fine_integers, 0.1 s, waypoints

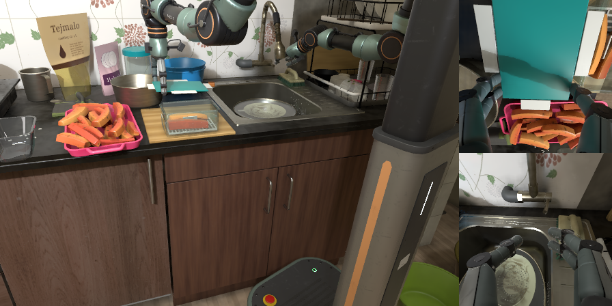R 629 -327 939, 81 -16 -56, -19 -98 0, 40, tips 0 -29 145, 12 28 146, -12 28 146. L 590 266 933, 0 0 -100, -95 32 0, 104, tips 0 62 146, 12 -59 147, -12 -59 146. Base. Camera -392 734 1238, 70 -54 -46, -60 -80 3
62862,-32736,93879,26859,-2581,14302,3977,0,-2910,14518,1151,2790,14640,-1152,2764,14649,59000,26622,93328,-18314,25516,-24,10415,0,6217,14601,1152,-5921,14664,-1151,-5895,14650,0,0,0

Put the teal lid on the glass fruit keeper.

62873,-32729,93873,26852,-2579,14309,3996,0,-2923,14515,1152,2719,14628,-1152,2791,14650,58975,26627,93375,-18430,25442,-44,8980,0,3854,14718,1152,-4050,14765,-1151,-4021,14758,38,11,-2
